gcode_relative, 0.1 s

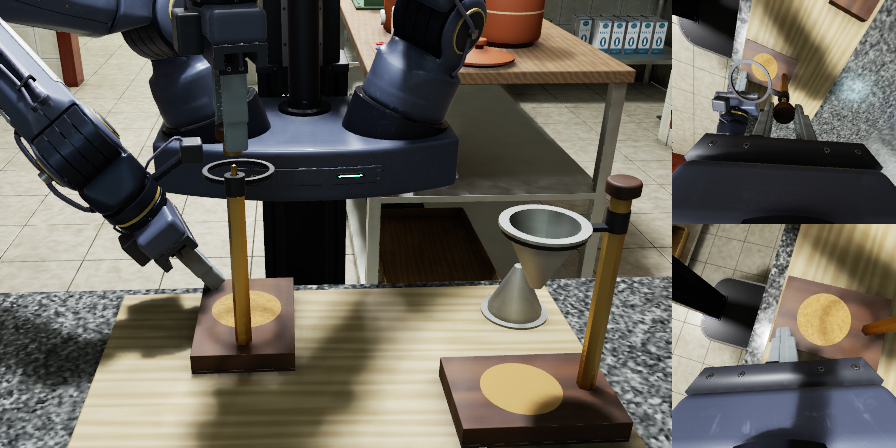R 392 -128 831, -19 55 -82, 94 33 0, 0. L 506 -86 1052, 0 0 -100, 96 27 0, 28. Base. Camera 1166 -36 1271, -90 7 -43, 7 100 1

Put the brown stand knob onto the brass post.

T1 G91 G1 X0.0 Y0.0 Z0.0 A0.0 B0.0 C0.0 S0.3
T2 G91 G1 X0.0 Y0.0 Z0.0 A0.0 B0.0 C0.0 S6.9
